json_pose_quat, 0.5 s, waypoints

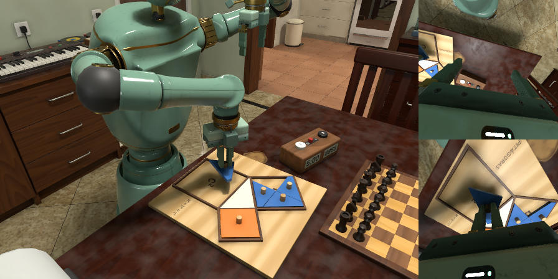R 487 -134 87, 0 0 -100, 54 84 0, 12. L 358 202 302, 0 0 -100, 0 100 0, 110. Base. Camera 869 -690 592, -52 66 -54, 79 61 -1
{"right": {"position": [0.487, -0.134, 0.087], "rotation": [0.001, 0.283, 0.959, 0.000], "gripper": 0.012}, "left": {"position": [0.358, 0.202, 0.302], "rotation": [0.001, 0.001, -1.000, 0.001], "gripper": 0.110}, "base": [0.000, 0.000, 0.000]}

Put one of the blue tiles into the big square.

{"right": {"position": [0.504, -0.116, 0.070], "rotation": [0.003, 0.498, 0.867, 0.003], "gripper": 0.000}}
